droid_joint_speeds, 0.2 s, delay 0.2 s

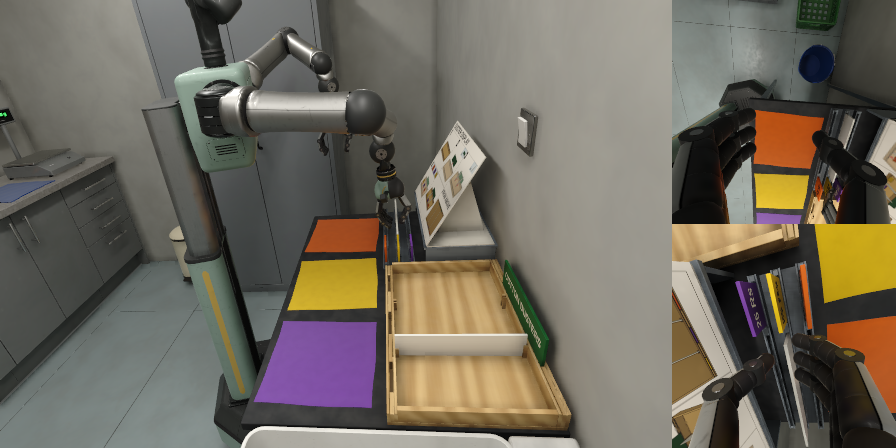R joints 88 30 -107 102 -72 -13 3, 519 -146 119, 12 -4 -99, -92 38 -13, 22, tips 0 -21 145, 23 18 147, 0 19 147, -23 19 146. L joints 125 49 -124 133 -71 12 -26, 401 235 271, 0 0 -100, 96 -27 0, 65, tips 0 42 145, 23 -40 147, 0 -40 147, -23 -40 147. Torso joints 872. Base. Camera 217 -1206 682, 9 89 -45, 98 -16 -11

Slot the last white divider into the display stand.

[-0.02, -0.17, 0.01, -0.09, 0.01, -0.02, -0.08, 0.83, 0.000, 0.000, 0.000, 0.000, 0.000, 0.000, 0.000, 0.000, 0.000, 0.000, 0.000, 0.000, 0.00, 0.00, 0.00, 0.00, 0.00, 0.00, 0.00, 0.49, 0.000, 0.000, 0.000, 0.000, 0.000, 0.000, 0.000, 0.000, 0.000, 0.000, 0.000, 0.000, 0.000, 0.000, 0.000, 0.00]
